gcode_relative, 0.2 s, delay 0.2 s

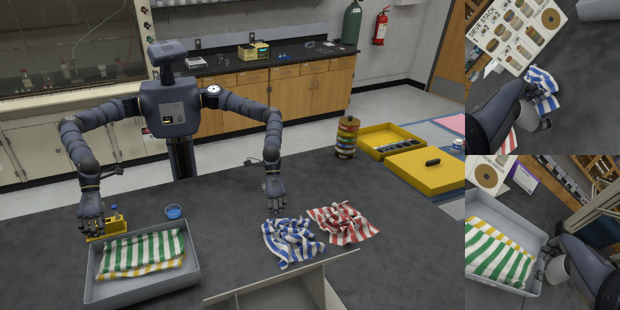R 748 -262 158, 10 0 -99, 99 5 10, 26, tips 15 26 124, 21 67 125, 4 67 125, -12 67 121, -28 69 109. L 666 368 61, 0 0 -100, -99 13 0, 39, tips 15 -20 125, 21 -74 125, 4 -74 125, -13 -75 122, -27 -77 109. Base. Camera 1571 98 899, -84 12 -52, 17 98 -5

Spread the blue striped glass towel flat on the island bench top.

T1 G91 G1 X0.0 Y0.0 Z0.0 A0.0 B0.0 C0.0 S26.1
T2 G91 G1 X6.7 Y-0.1 Z-14.7 A0.0 B0.0 C0.0 S38.6
